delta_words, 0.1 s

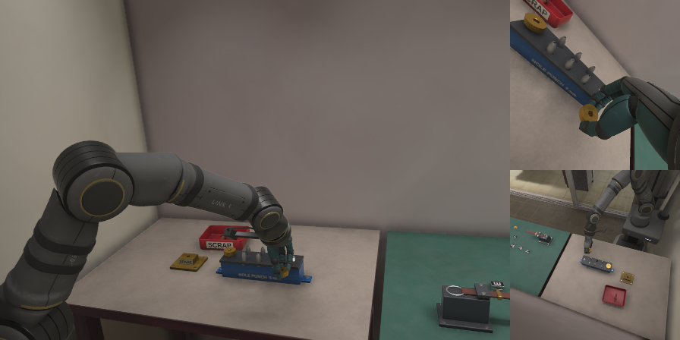R 20 471 817, 0 100 -1, 41 0 91, 23, tips 12 21 104, 20 57 105, 6 56 105. Camera 534, -2 28 96, 100 8 0

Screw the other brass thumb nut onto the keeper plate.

R right 21 up 28 away 43 tipaway 1 ccw 10 close 15t501510498i499494498m499497499
